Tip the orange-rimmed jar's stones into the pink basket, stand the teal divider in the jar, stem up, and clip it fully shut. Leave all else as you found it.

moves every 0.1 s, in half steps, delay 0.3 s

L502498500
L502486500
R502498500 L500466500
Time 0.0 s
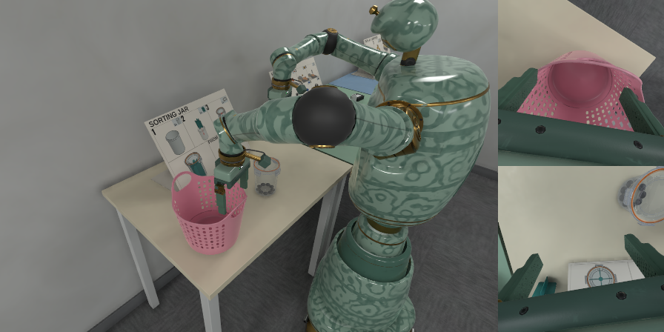C535 R528622496500600501454501411110e578561547 L488635399499600500454500411110e526548346

L500442500
L500422500
L502422500
L502438500
L500462500
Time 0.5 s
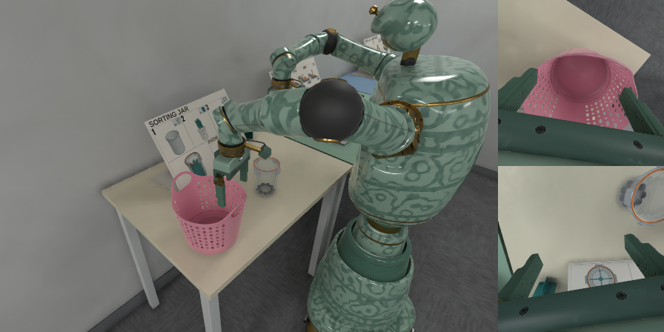C535 R528622496500600501454501411110e578561547 L488627399499600500454500411110e528545346

L500484500
hold
hold
B500500501
B499503509
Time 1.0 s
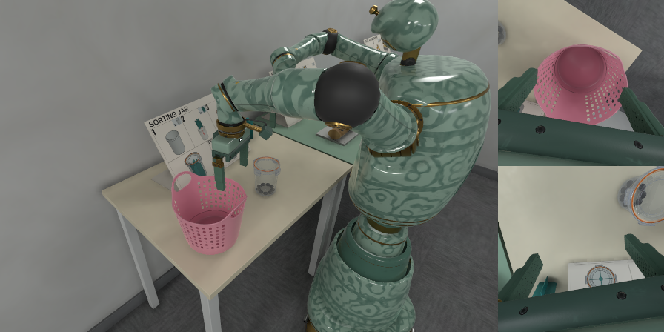C535 R528622496500600501454501411110e578561547 L488615399499600500454499411110e533540346

B497508522
B494513536
B492517549
B490520560
B489522568
B488524573
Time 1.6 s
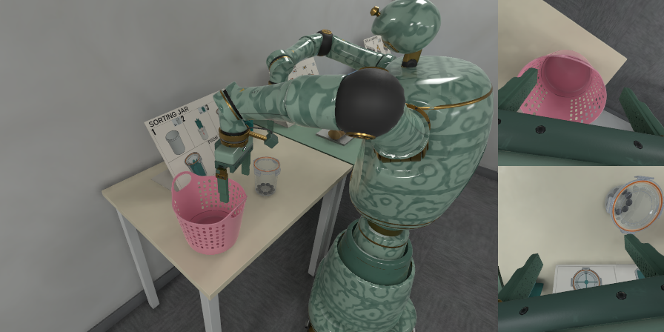C535 R524622484500600500460500408110e572561541 L491615385499600499460499408110e538539337

B488525575
B488524573
B489522568
B491520560
B493517550
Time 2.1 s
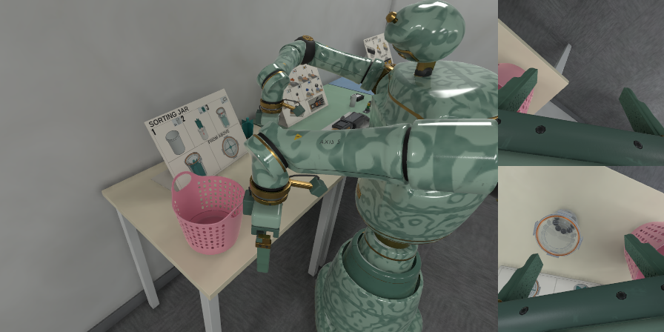C535 R515622442500600501485501401110e548561511 L509615338499600500485500401110e565540305

B494513537
R500500502 B496508522
hold
hold
hold
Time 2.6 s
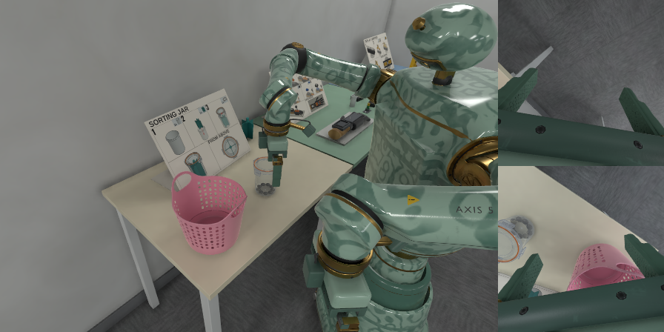C535 R516622411500600501504501400110e534561482 L530616307499600500504500400110e594540285

hold
hold
hold
hold
hold
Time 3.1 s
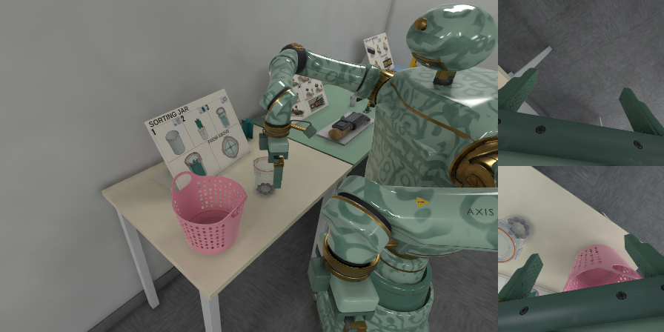C535 R516622411500600501504501400110e534561480 L530615307500600499504499400110e596540283

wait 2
L500500500
L500504498504494502500
L500512496510486506500
L498520494518478508500e520522482
L496530494524470510500e526530478
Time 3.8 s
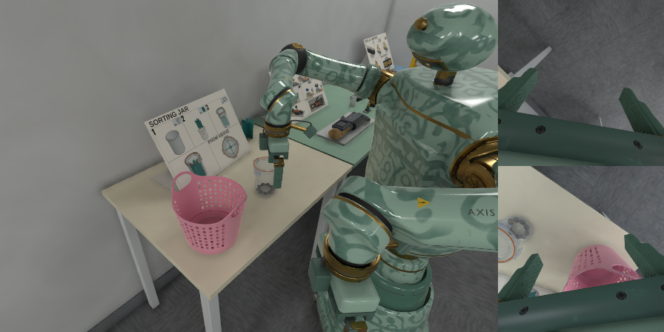C535 R516622411500600500504500400110e534561480 L530615307500600499504499400110e596540283

L490538494530462512500e532544470
L486546498538454514500e536558466
L482554502544448516500e538570466
L478562510550444516500e540588466
L470568522554442516500
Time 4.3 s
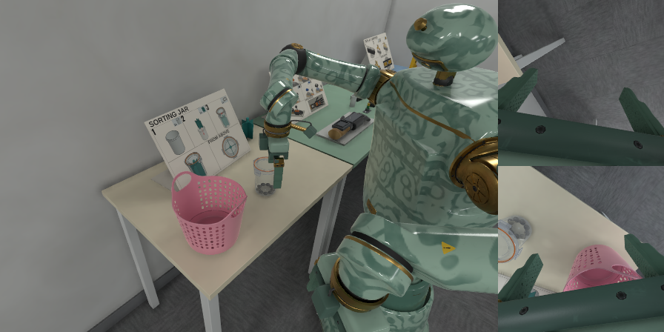C535 R516622411500600500504500400110e534561480 L529622306490598516526518405110e601547278

L464572536558440514500e526610478
L458576552564440510500e514620486
L452576572568442508500e504630498
L447576592568444504500e488632510
L447568616570448500500e472630524
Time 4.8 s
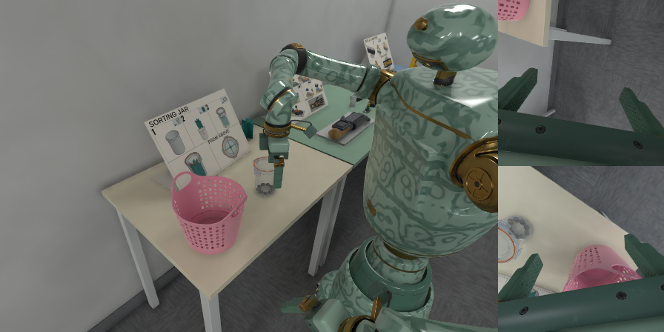C535 R517622411500600500504500400110e534561480 L522639309461579546560560448110e610571270

L451560642570454498500e456626538
L459550662568460494500
L467534680564466490500e430612566
L481518692562474488500e418594577
L497504698556482488500e409576585
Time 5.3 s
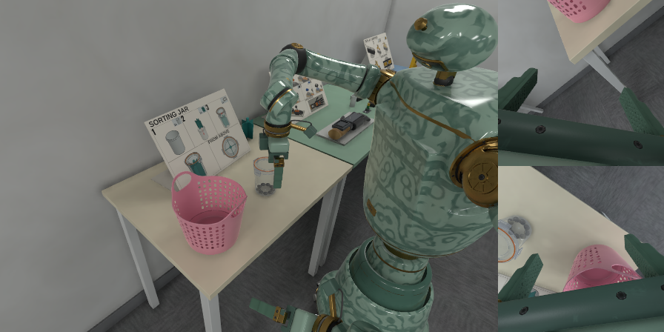C535 R517622411500600501504501400110e534561480 L508658336432543560566571525110e605606274

L515490698550490486500e405560593
L531482690544496486500e405542597
L545476676538498488500e409524599
L555474656532502490500e415510599
L563474634528504490500e423498596
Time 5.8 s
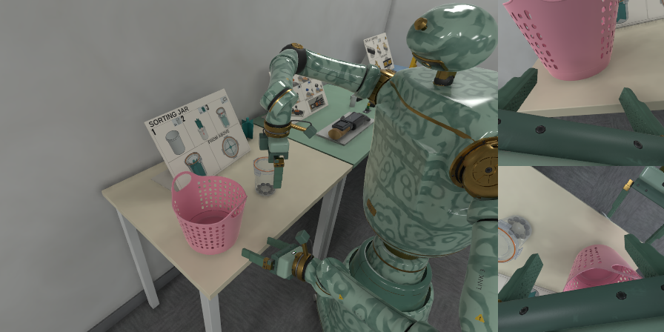C535 R516622411500600501504501400110e534561480 L504662386422517560562537569110e584630295

L565478612522506492500e431490590
L563482592518508494500e441482582
L558486574514508496500e452480574
L552488556510506498500e460478566
L544492542508506498500e468480554
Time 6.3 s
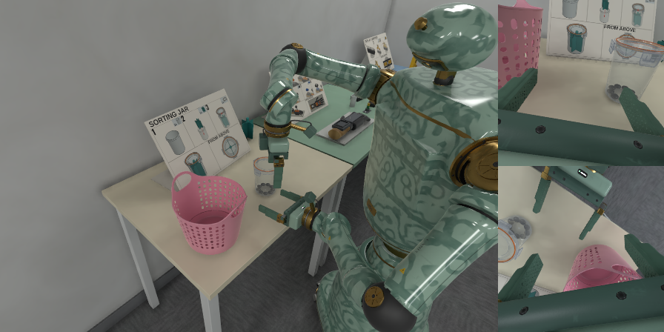C535 R516622411500600501504501400110e534561480 L518656426424506565565510575110e562632321

L534494530506506498500e476482542
L526496520e484486530
L516496512502502500500e492490520
L508498506e496494508
hold
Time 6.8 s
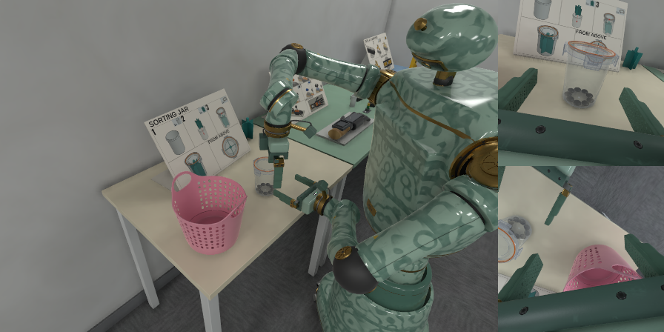C535 R516622411500600501504501400110e534561480 L531654441428501570570501572110e552627337

hold
hold
R502500516
R502504536
R502508560498502500500
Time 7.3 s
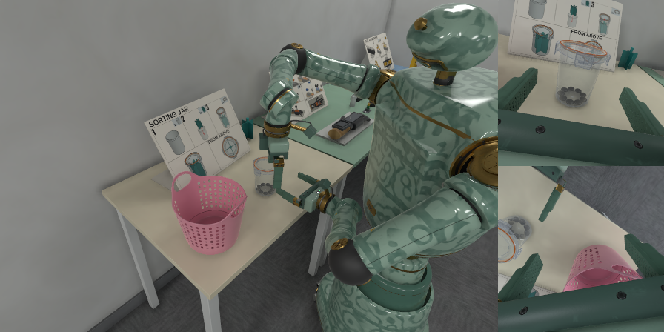C535 R516622411500600500504500400110e534561480 L533653442429500570570500571110e551626340

R504512578
R503516596500504500500
R499518606
R497518610502504500500
R497520608
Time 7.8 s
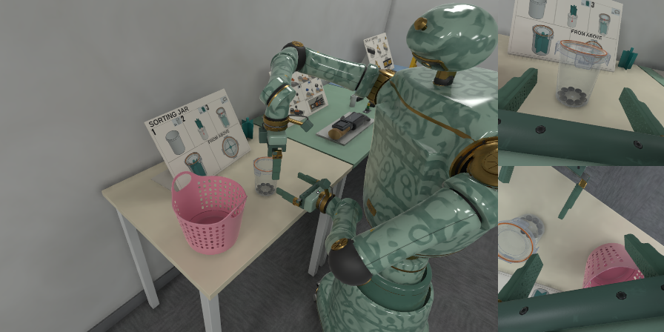C535 R517624425500600499503499400110e536562492 L533653442429500570570500571110e551626340

R495520598
R495518584500502498500
R496514562
R498508542
R498504522
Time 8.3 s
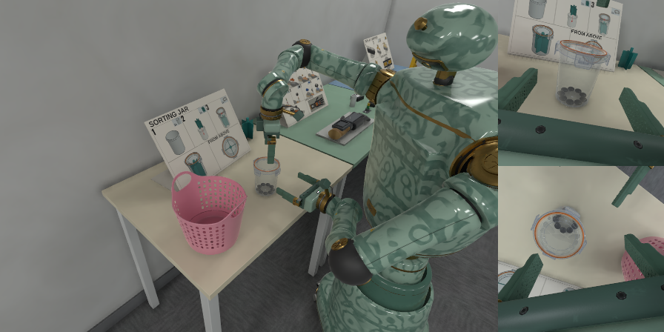C535 R516630452500600500501500400110e547565514 L533653442429500570570500571110e551626340

hold
hold
hold
hold
hold
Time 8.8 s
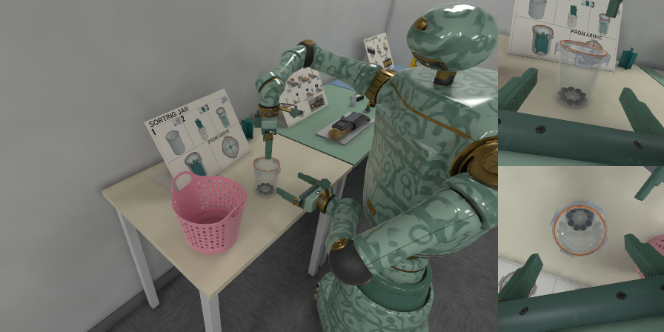C535 R515632460500600500500500400110e552566521 L533653442429500570570500571110e551626340

R502498498
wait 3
R502514500 L504496498500498500500
R504530500500498500500 L508494498500496500500
R504544502500496500500
R502548502500496502500 L504498500
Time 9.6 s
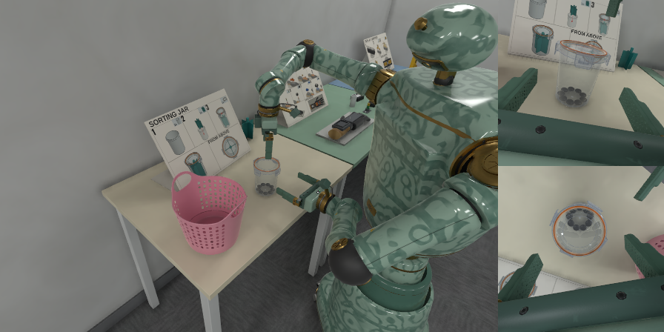C535 R515632460500600500500500400110e552566521 L533653442429500570570500571110e551626340

R502548502 L502498500
R502542500
R500536500
R500530500
R502518500
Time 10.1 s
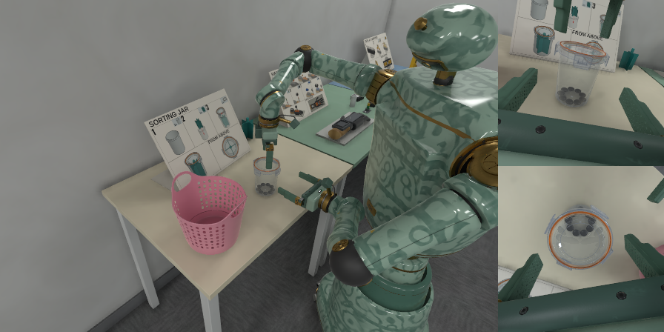C535 R516642460500600500503500400110e551572521 L534653442428500569569500572110e552627340

hold
hold
hold
R500498500500500500474 L490502510
L478506524
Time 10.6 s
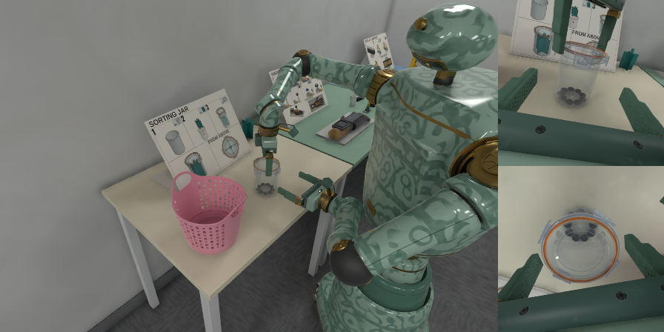C535 R516649460500600500503500400110e551575521 L534652442428500569569500572110e552627340

L464510536
L458512544
R502500498 L456508544e492488544
L458504542e492486544
L458502540e494488540
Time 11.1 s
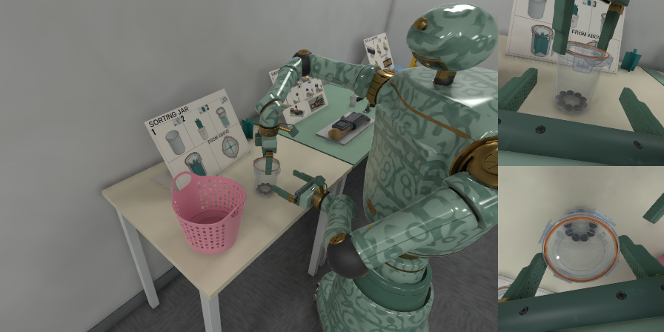C535 R516649460500600500503500400096e551575521 L528654448428500569569500572110e551627344

L460502538e496492538
L466502532e498492532
L476500524e500494526
L488500514
L496500504
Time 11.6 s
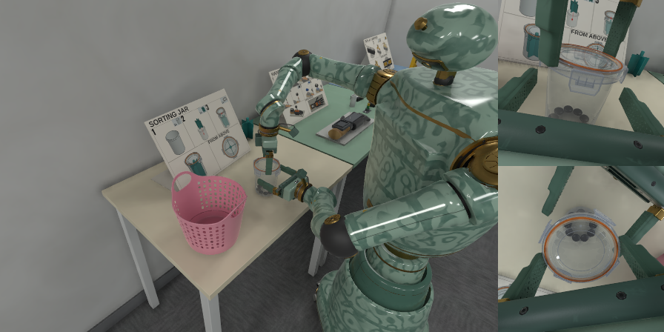C535 R516649460500600500503500400096e551575520 L517656459428500569569500572110e550624355

hold
hold
R502506500 L500498500500500500478
R502512500
R502518500 L500492500
R500524500 L502484500
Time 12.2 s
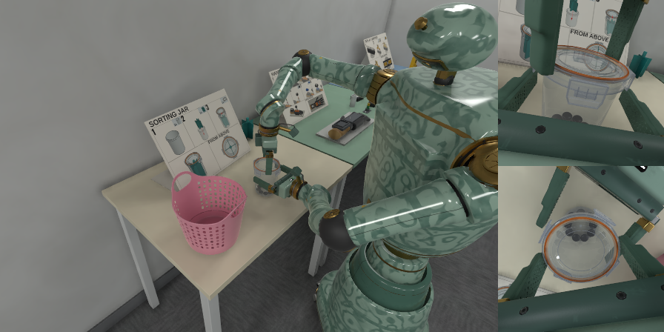C535 R516649460500600500503500400096e551575520 L514656461428500569569500572110e550623358

L502478500
L500480502
L500480502
L502480502
hold
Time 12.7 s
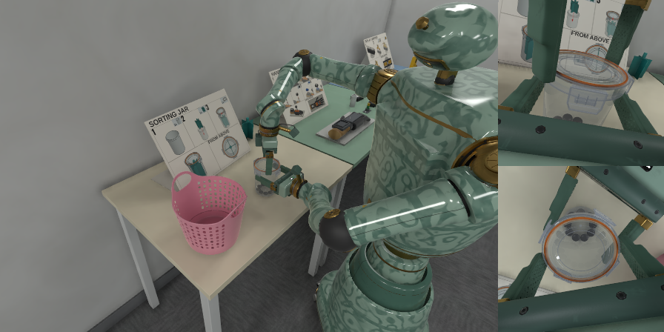C535 R516649460499600500503500400096e550575520 L514654461428501569569499572089e549622358

hold
L502480504504500506521
L502478504
L502478504
hold
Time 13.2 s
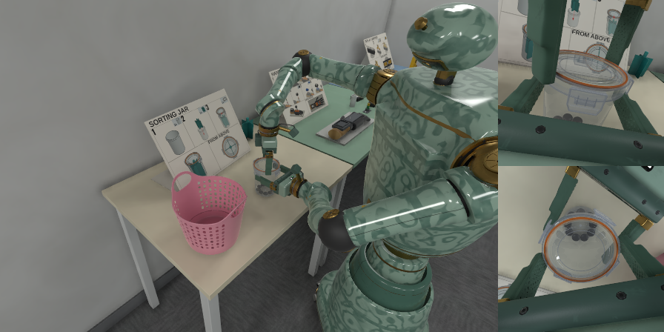C535 R516649460499600500503500400096e550575520 L514654460427503569569500573089e549622357

L502482502
R504522502
R504512504502504498500 L500492500
R504500504502508498500 L500508500
R500496500502520498500 L502526500e504508508
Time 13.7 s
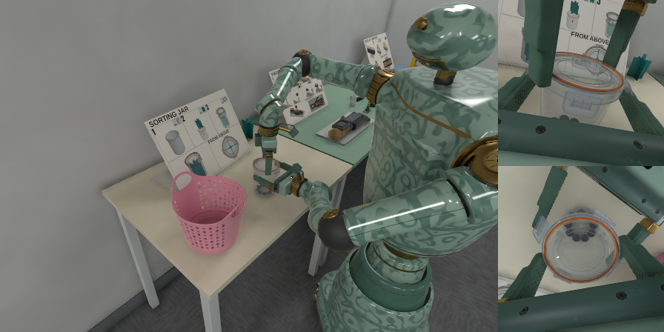C535 R516649459499600499503499400097e551575521 L514653461427502569569499573110e549622357

R500494500502532500500 L502530498e504508506
R502494498500548500500 L500518496498500500500e504504502
R502494498500560500500
R500498500500570500500
R500500500500578500500
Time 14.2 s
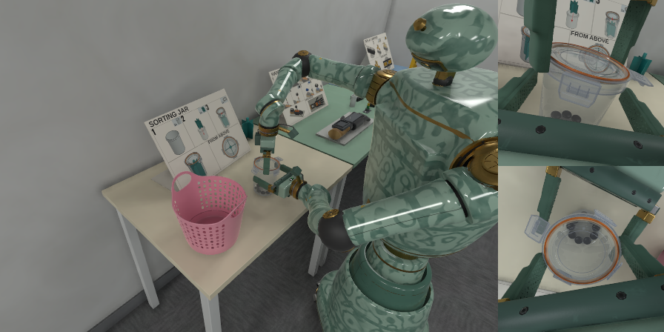C535 R516648460500600500484500401096e550575521 L514656461428500569569500572110e549623358

R502500500500582500500
R502498500500580500500
R502498500500580500500
R500498500500578500500
R500500500500566500500
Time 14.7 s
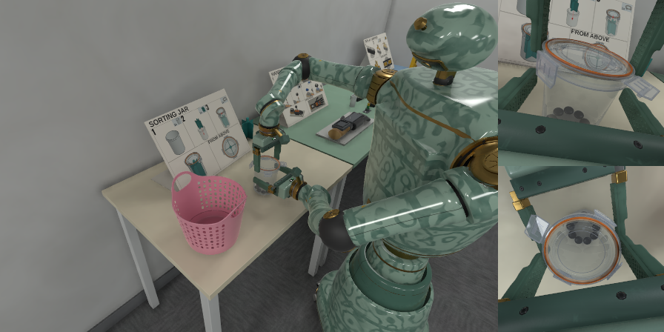C535 R516648460500600500425500434096e551578521 L514656461428500569569500572110e550623358

R502500500500554500500
R502498500500540500500
R502498500500528500500
R500498498500514500500
hold
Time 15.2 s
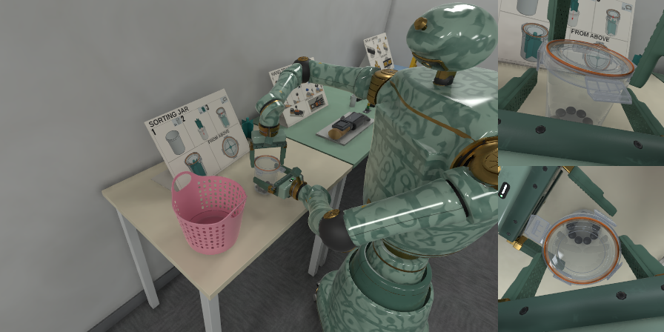C535 R516648460500600500401500488096e551581522 L514656461428500569569500572110e550623358

hold
hold
R502508500 L502500500500500500478
R502516500 L502498500
R500518500 L502490500
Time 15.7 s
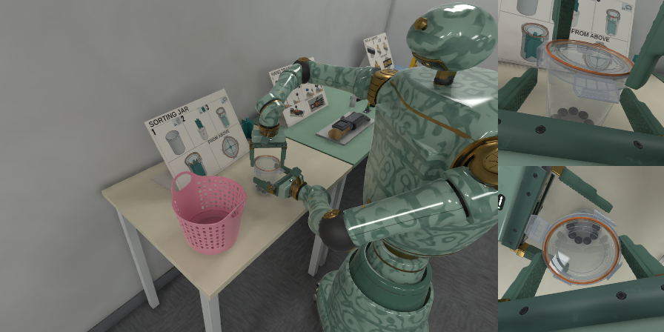C535 R516648460500600500400500497096e551582522 L514656461428500569569500572110e550623358

R500522500 L500482500
L498480502
R502522500 L498482502
L500482502
hold
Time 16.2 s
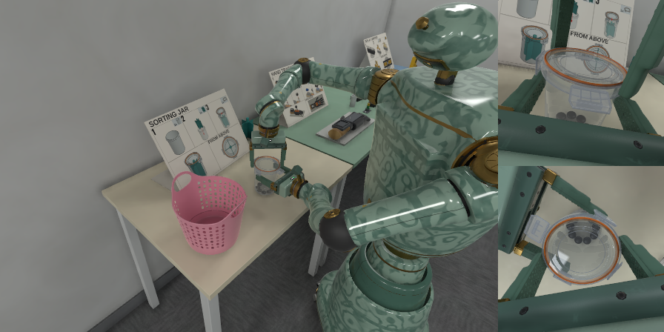C535 R516649460500600500400500497097e551582521 L515654461428500569569500572088e549623358

L500482504
hold
hold
R504522500 L502482504504500504522
L502480504
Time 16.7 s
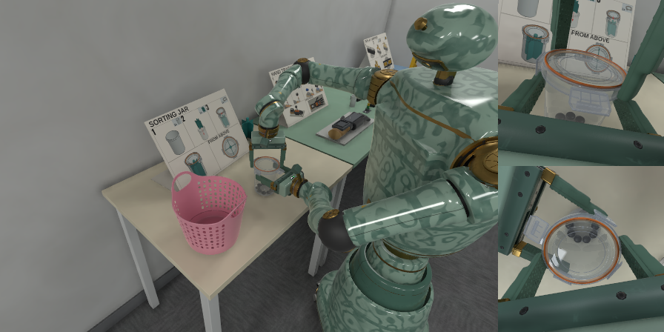C535 R516649460500600500400500497096e551583521 L514654460427502569569500573088e549622357

hold
L498486502
L498488500
L502496502
R504514500 L504512504
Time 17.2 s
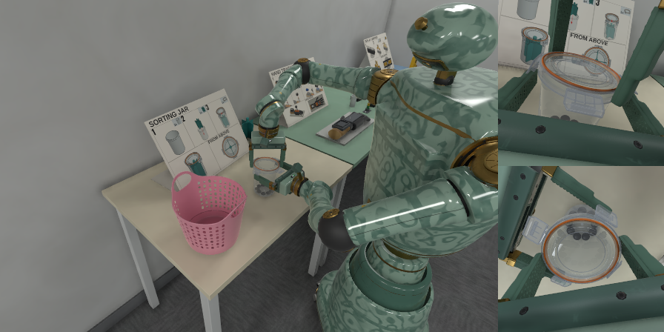C535 R516649460499600500400499497097e551583522 L514652461427501568568499573110e549622357

R504508500 L504526506
R504502500 L496536506e508508514
R504496500 L492532508
R504494500 L496518506
L500508500
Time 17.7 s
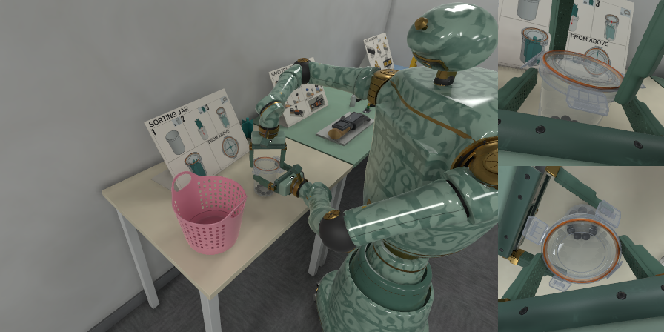C535 R516649460499600500400499497096e551583522 L514654461427499569569499573110e550623358

hold
hold
R500496500500512500500 L506494494
R500494500500524500500 L510490490
R500494500500540500500 L508490492
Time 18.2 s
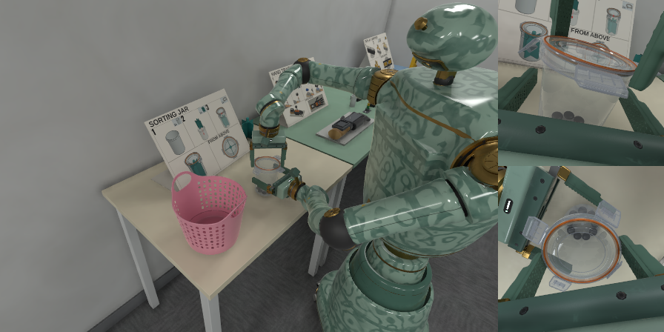C535 R516649460500600500400500497096e551582522 L513657462428500569569500572110e551624360

R502498500500554500500
R502500500500570500500
R500498500500580500500
R502498500500584500500
R502500500500584500500
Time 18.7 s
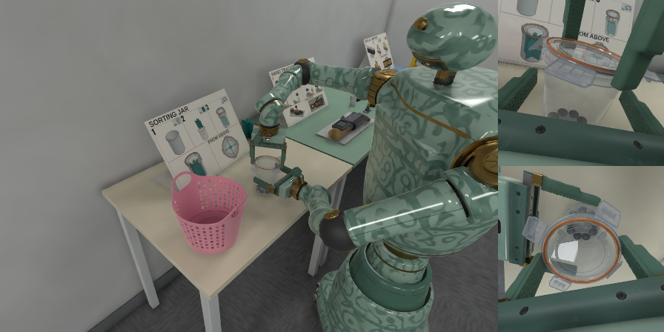C535 R516648460500600500405500531096e552583522 L514656461427500569569500573110e550624358

R502500500500584500500
R500498500500584500500
R500498500500574498500
R500500500500560498500
R502500498502544500500
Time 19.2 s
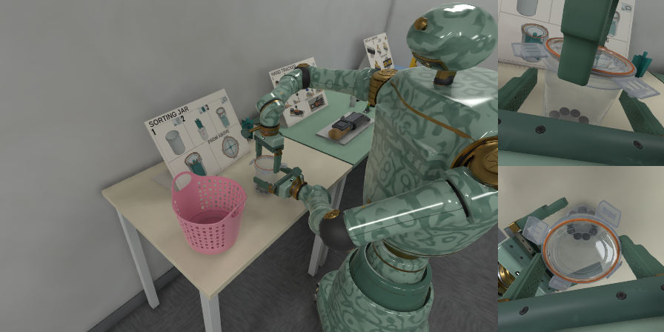C535 R516648460500600500453500589096e552588522 L514656461427500569569500573110e550624359

R502498498502530500500
R502498500500516500500
hold
hold
hold
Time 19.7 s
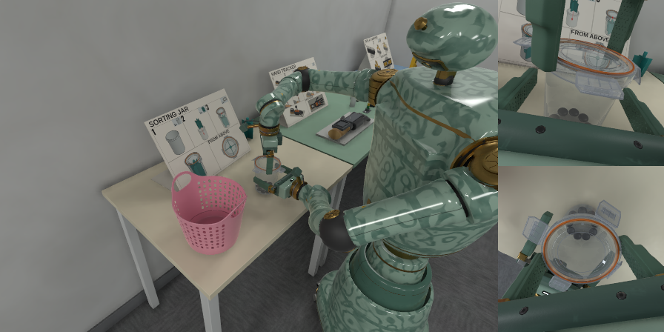C535 R516648460500600500496500600096e552590522 L514656461427500569569500573110e550624359

R500506498 L500500500500500500478
R500514498 L500498500
R500518500 L502494500
R502518500 L502486500
L500484500
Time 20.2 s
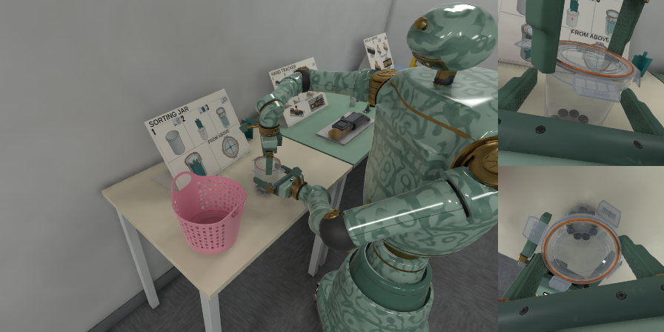C535 R516649460500600500497500600096e553591522 L514656461427500569569500573110e550624359

R504518500 L500482502
L500484502
L502482504
hold
hold
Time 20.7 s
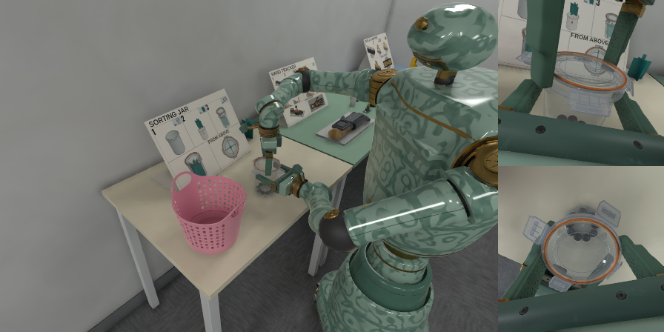C535 R516650460499600499497501600096e553591522 L514653461427500568568500573089e549623358

hold
L504484504
L504480504
L502478504
hold
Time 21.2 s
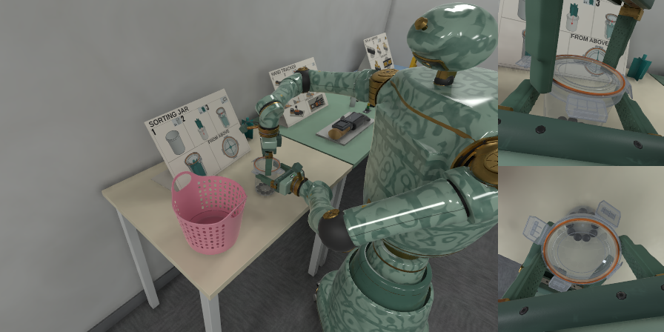C535 R516650460500600500497500600096e553591522 L514652461427501568568500573089e549622357

hold
hold
hold
L502480506502502504521
hold
L498482502
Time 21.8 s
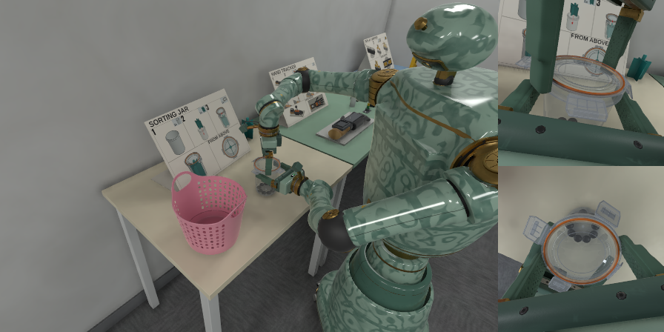C535 R516649460500600499497501600096e553591522 L515652461427502568568499573089e549622357

Le492488500
L496486498
hold
R508514504 L498496498
R508506504 L498508498
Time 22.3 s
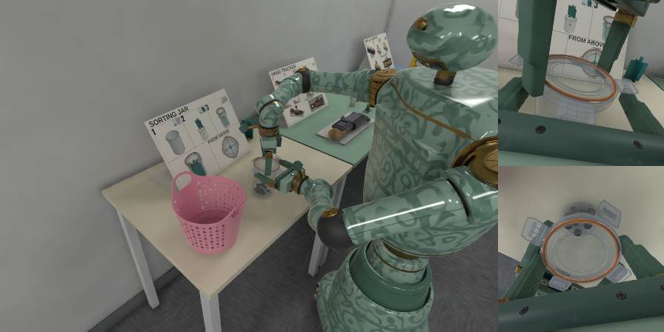C535 R515649459499600498497502600096e553592522 L515651461428501569569498572109e548621358

R506500504 L498522498
R502494502 L498536500
L496532504
R502494500 L494522506
L496512506
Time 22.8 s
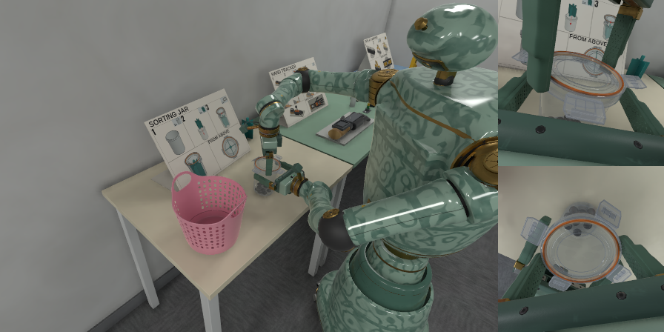C535 R516650460500600500497500600096e553591522 L515653461428500569569500572110e549622358

hold
hold
hold
R502502500498500496500 L502498498
R502504500498500492500 L502498496
R502506498498500490500
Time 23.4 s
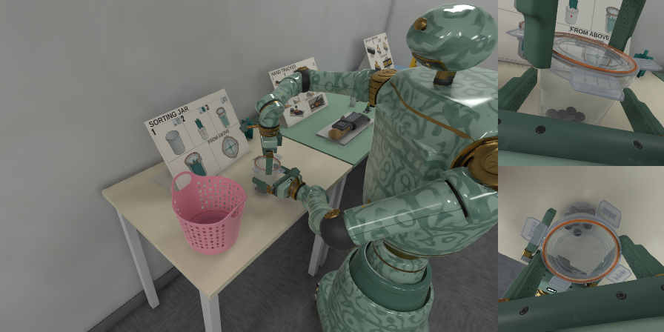C535 R516649460500600500497500600096e553591522 L513658463428500569569500572110e551625360

R502506498498500490500
hold
hold
hold
R502500500500502500511 L502500500500500500467
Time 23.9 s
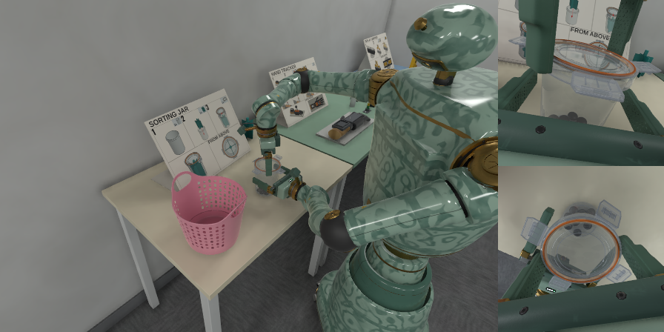C535 R516650460507600499497502600096e552591521 L514658462428500569569500572110e551625360

hold
hold
hold
hold
R502498500500500502500
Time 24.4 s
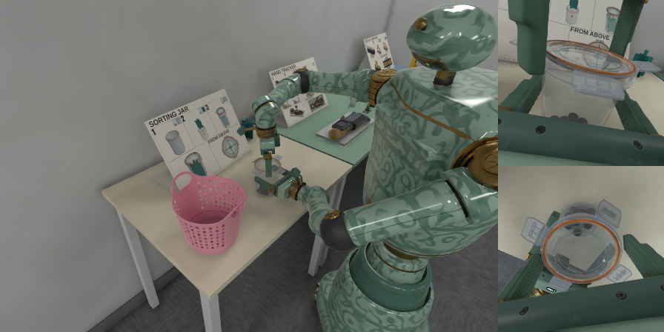C535 R517650460507600498498502600107e552592521 L514658462428500569569500572086e551625360

R502494500502500508500
R502492498502500510500
R500492498502500510500
R500494500502500508500
hold
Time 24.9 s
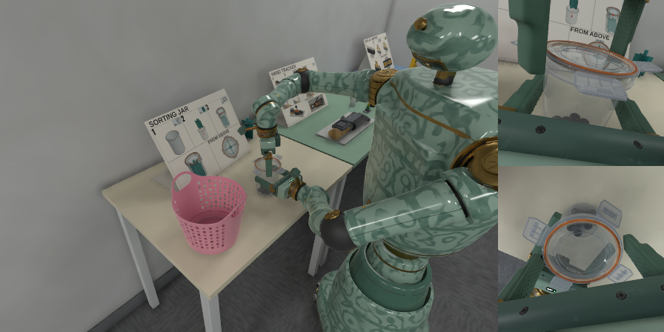C535 R517650460505600499498501600107e552591521 L514658462428500569569500572086e551625360

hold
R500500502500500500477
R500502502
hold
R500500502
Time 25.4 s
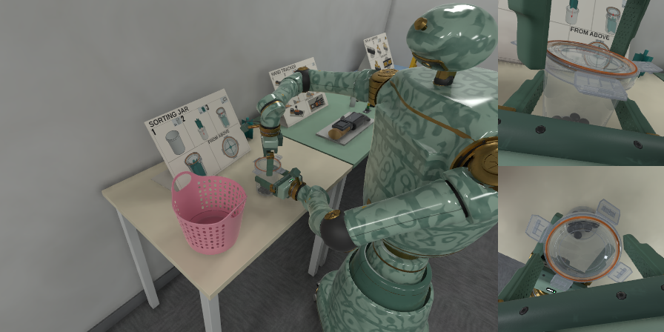C535 R517649460499600500498500600107e553591522 L514658462428500569569500572086e551625360

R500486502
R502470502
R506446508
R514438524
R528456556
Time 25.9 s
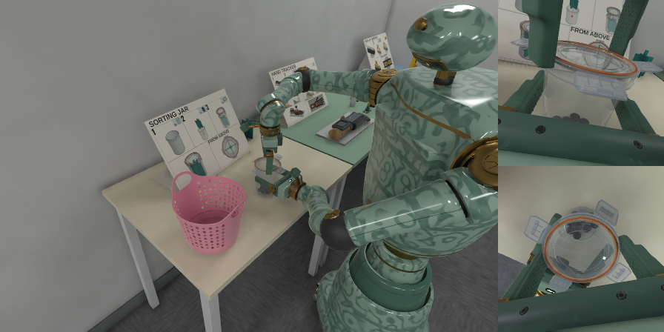C535 R516648460500600500498500600096e553591522 L514657462428500569569500572086e551625360

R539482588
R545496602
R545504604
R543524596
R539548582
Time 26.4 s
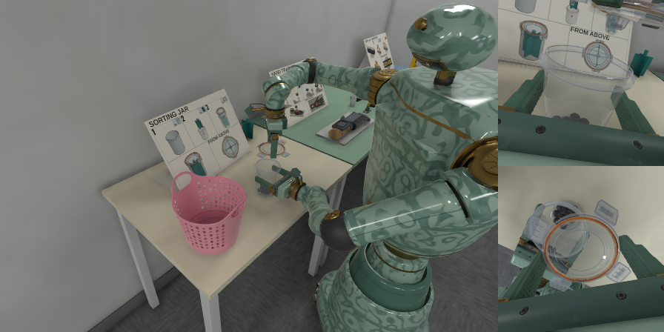C535 R522637471499600500498500600097e562584531 L514658462428500569569500572086e551625360

R526578554
R510600526
R502606506
R500600500
R500580498
